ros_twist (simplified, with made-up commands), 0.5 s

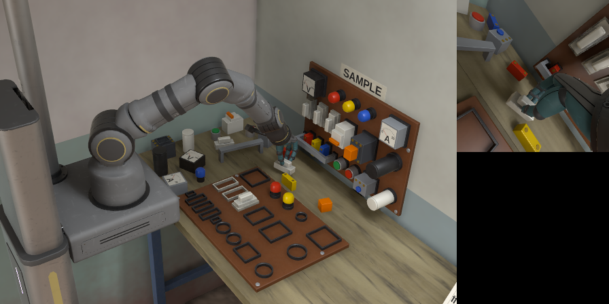R 593 16 54, -2 0 -100, 97 23 -2, 10, tips 12 25 104, 18 47 106, 3 49 105. Base. Camera -361 -1138 1081, 45 70 -56, 84 -54 0

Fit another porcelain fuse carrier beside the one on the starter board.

twist: {linear: {x: -0.099, y: -0.008, z: 0.047}, angular: {x: 0.01, y: -0.01, z: 0.70}}
gripper: {position: 0.000}
thumb: {thumb_x: 0.000, thumb_y: 0.000, thumb_z: 0.000}
index: {index_x: 0.000, index_y: 0.000, index_z: 0.000}
middle: {middle_x: 0.000, middle_y: 0.000, middle_z: 0.000}
cmd_vel: {linear: {x: 0.000, y: 0.000}, angular: {z: 0.000}}
